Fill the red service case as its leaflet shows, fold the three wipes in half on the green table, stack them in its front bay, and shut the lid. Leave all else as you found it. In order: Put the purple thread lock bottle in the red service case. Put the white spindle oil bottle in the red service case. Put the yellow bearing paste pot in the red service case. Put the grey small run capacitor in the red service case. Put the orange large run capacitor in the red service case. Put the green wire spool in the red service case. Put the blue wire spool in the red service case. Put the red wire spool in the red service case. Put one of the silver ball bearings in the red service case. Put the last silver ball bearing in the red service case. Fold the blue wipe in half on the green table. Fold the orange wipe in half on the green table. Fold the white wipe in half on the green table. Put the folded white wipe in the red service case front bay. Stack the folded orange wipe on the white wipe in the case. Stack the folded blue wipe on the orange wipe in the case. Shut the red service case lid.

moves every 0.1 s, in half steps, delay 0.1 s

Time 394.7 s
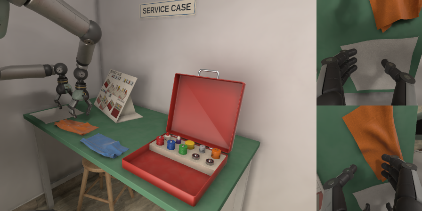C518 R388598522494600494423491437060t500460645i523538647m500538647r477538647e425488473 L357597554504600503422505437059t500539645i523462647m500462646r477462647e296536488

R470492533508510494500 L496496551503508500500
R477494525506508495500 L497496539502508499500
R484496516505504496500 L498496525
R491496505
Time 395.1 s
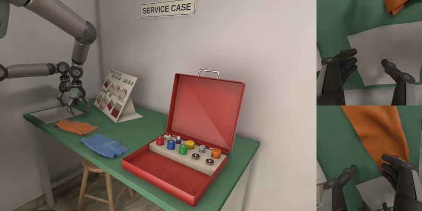C518 R383597528497600498419496441060t500460645i523538647m500538647r477538647e420488476 L357597563505600503419506441059t500539645i523462647m500462646r477462647e299536493

L500496500
hold
hold
hold
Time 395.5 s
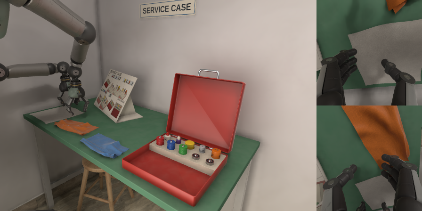C518 R382596529497600498419497441060t500460645i523538647m500538647r477538647e419488476 L357596563505600503419506441059t500539645i523462647m500462646r477462647e299536494

hold
hold
R503498497
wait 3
B500499504
B501498517
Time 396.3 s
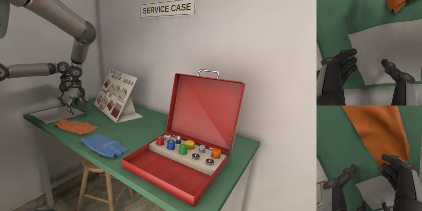C518 R383596529497600498419497441060t500460645i523538647m500538647r477538647e420488476 L357596563505600503419506441059t500539645i523462647m500462646r477462647e299536494

B503497535
B504497551
B504496560
B504496562
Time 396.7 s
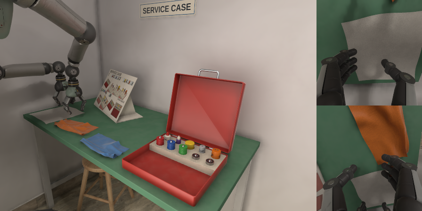C518 R373596535497600498427497432060t500460645i523538647m500538647r477538647e414488490 L343596566504600504427506432059t500539645i523462647m500462646r477462647e293536490

B504496558
B503497547
B502498531
B501499512
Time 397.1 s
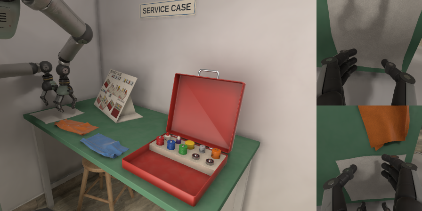C518 R358596542498600498439497421060t500460645i523538647m500538647r477538647e407488502 L323596568504600504439506421059t500539645i523462647m500462646r477462647e287536485

hold
hold
hold
hold
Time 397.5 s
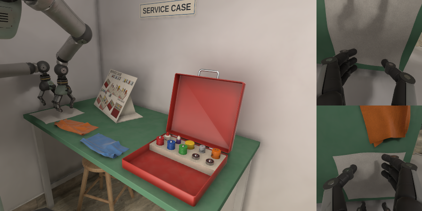C518 R357596542498600498440497420060t500460645i523538647m500538647r477538647e407488502 L322596568504600504439506421059t500539645i523462647m500462646r477462647e287536485

hold
hold
hold
hold
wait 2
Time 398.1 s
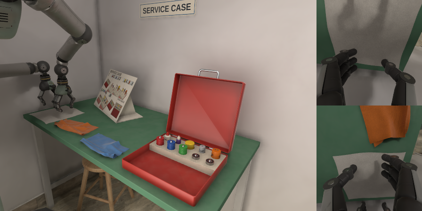C518 R357596542498600498440497420060t500460645i523538647m500538647r477538647e407488502 L322596568504600504439506421059t500539645i523462647m500462646r477462647e287536485

R499506498 L500506500
R497514499 L499514503
R494526501 L497526508
R490536502500502500500 L497534512500502500500
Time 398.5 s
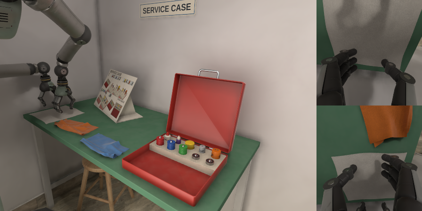C518 R357600542498600498439497420060t500460645i523538647m500538647r477538647e405490502 L322600569503600504440506421059t500539645i523462647m500462646r477462647e285536487

R488538503 L496538511
R490534502 L495534509
R494524501 L498524505
R498516496 L501516502
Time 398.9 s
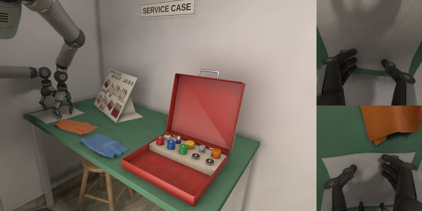C518 R354608543498600497439497421060t500460645i523538647m500538647r477538647e398494501 L321607572503600504439505421059t500539645i523462647m500462646r477462647e281535492

R501510497 L500510500
R501506497 L501506497
R501504497 L503502497
L501502497
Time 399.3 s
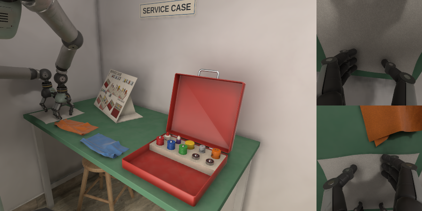C518 R354609543498600498439497421060t500461645i523538647m500538647r477538647e396495500 L321609572503600504439506421059t500539645i523462647m500462646r477462647e280535492

hold
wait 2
R501502497t500502500i500499500m500499500r500499500 L502500499t500499500i500501500m500501500r500501500
R502502499t500506500i500497500m500497500r500497500 L503500501t500495500i500502500m500502500r500502500
R503502501t500510498i500494499m500494499r500495499 L503500503t500498500m500501500
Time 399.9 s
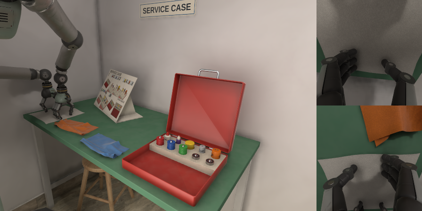C518 R354609544498600498439498421058t500462645i523538647m500538647r477537647e396495500 L321610572503600504439505421059t500540645i523463647m500462646r477463647e280534493

R504502500t500512498i500493499m500493499r500494499 L504500505t500495500i500504500m500504500r500504500
R502500499t500511498i500494499m500494499r500494499 L506500504t500498500i500501500m500501500r500501500
R502500499t500510499i500494500m500495500r500494500 L506500504t500494500i500502500m500502500r500502500
R504500500500500500500t500508499i500494500m500495500r500494500 Lt500499500i500503500m500502500r500503500
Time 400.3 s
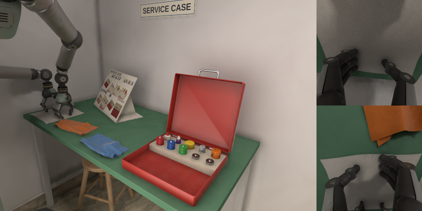C518 R355610544498600498439497421044t500470643i523532646m500531646r477532646e396495500 L322610573503600504439505421057t500540645i523465647m500465646r477465647e280534494

Rt500507500i500494500m500495500r500494500 L505500502t500499500i500505500m500505500r500505500
R505500502t500506499i500493499m500494499r500495499 L505500502i500505500r500505500
R506500504t500505500i500493500m500495500r500495500 L506500504t500499500i500505500m500505500r500505500
R505498502m500495500 Lt500499500i500505500m500505500r500505500
